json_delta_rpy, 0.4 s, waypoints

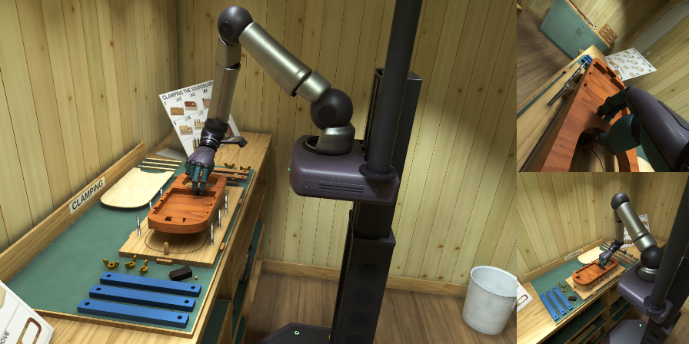R 428 3 91, 11 34 -93, -1 94 35, 16, tips 13 30 124, 24 60 126, 5 62 125, -10 43 56, -22 42 51. Base. Camera 125 1067 647, 11 -91 -41, -99 -14 5

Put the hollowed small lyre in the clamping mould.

{"arm": {"position": {"x": 1.1, "y": 0.1, "z": -9.6}, "rotation": {"roll": 0.1, "pitch": -0.7, "yaw": 1.3}, "grip": 0.00, "thumb": {"thumb_x": 4.1, "thumb_y": 26.9, "thumb_z": -10.0}, "index": {"index_x": -3.1, "index_y": -14.0, "index_z": -6.0}, "middle": {"middle_x": 0.1, "middle_y": -15.0, "middle_z": -8.1}, "ring": {"ring_x": -0.2, "ring_y": 0.3, "ring_z": -0.1}, "little": {"little_x": 0.4, "little_y": 0.0, "little_z": -0.1}}}
